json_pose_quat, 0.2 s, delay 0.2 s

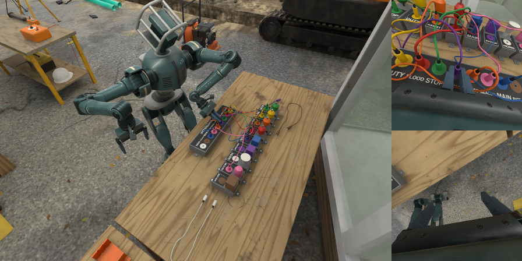R 397 -442 235, 0 0 -100, 0 -100 0, 110. L 441 71 71, 78 26 -57, 31 -95 0, 13. Base. Camera 1065 -608 988, -53 42 -74, 65 75 -4
{"right": {"position": [0.397, -0.442, 0.235], "rotation": [0.000, -1.000, 0.000, -0.001], "gripper": 0.110}, "left": {"position": [0.441, 0.071, 0.071], "rotation": [0.074, -0.874, -0.138, -0.459], "gripper": 0.013}, "base": [0.000, 0.000, 0.000]}

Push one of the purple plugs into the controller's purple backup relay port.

{"right": {"position": [0.399, -0.442, 0.235], "rotation": [0.000, -1.000, 0.000, 0.000]}, "left": {"position": [0.438, 0.071, 0.066], "rotation": [0.074, -0.885, -0.135, -0.439], "gripper": 0.000}}
